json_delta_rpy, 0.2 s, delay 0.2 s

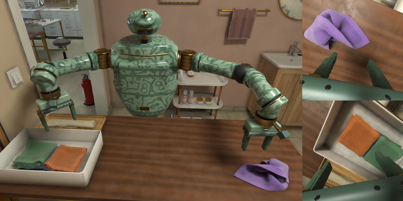R 531 -307 197, 0 4 -100, 70 -72 -3, 100. L 566 466 139, -1 0 -100, 9 -100 0, 70. Base. Camera 1153 99 686, -86 -5 -51, -6 100 0

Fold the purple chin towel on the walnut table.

{"right": {"position": {"x": 2.0, "y": 11.1, "z": -0.5}, "rotation": {"roll": 2.0, "pitch": -0.7, "yaw": 7.4}}, "left": {"position": {"x": 4.9, "y": -0.3, "z": -4.8}, "rotation": {"roll": -0.1, "pitch": 0.1, "yaw": -4.5}, "grip": 0.56}}
